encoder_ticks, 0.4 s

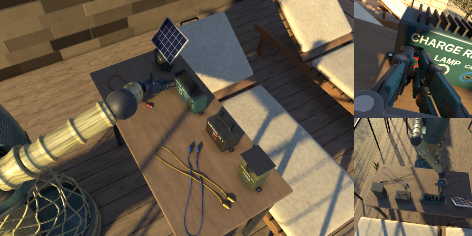R joints 106 3 43 88 26 63 129, 956 88 63, 94 -3 -34, -3 -100 0, 11. Torso joints 646. Base. Camera 411 -889 1277, 31 50 -81, 86 -51 1
3253,2085,2535,3054,2342,2759,3520,11,646,0,0,2048

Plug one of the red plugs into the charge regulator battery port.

3246,2084,2535,3028,2340,2741,3513,0,646,0,0,2048
